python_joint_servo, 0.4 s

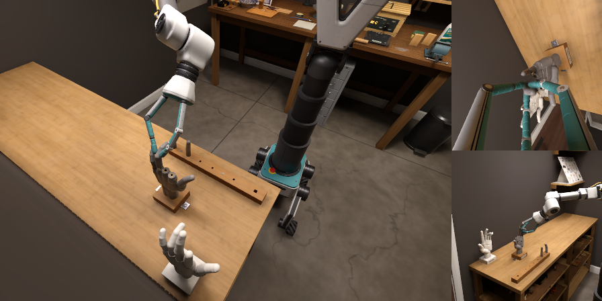R joints 46 72 -58 115 -144 51 116, 609 -329 214, 74 -1 -67, -32 88 -36, 10, tips 0 -10 199, 8 5 199, -13 7 199. Torso joints 451. Base. Camera 871 -26 653, -60 -25 -76, -43 90 3
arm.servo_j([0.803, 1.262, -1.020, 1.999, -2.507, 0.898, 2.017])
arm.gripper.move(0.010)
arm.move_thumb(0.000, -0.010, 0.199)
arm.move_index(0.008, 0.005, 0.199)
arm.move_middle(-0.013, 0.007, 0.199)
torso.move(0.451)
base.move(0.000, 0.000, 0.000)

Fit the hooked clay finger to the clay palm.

arm.servo_j([0.791, 1.250, -1.033, 1.981, -2.529, 0.881, 2.027])
arm.gripper.move(0.000)
arm.move_thumb(-0.001, 0.005, 0.194)
arm.move_index(-0.009, -0.006, 0.191)
arm.move_middle(0.010, -0.005, 0.189)
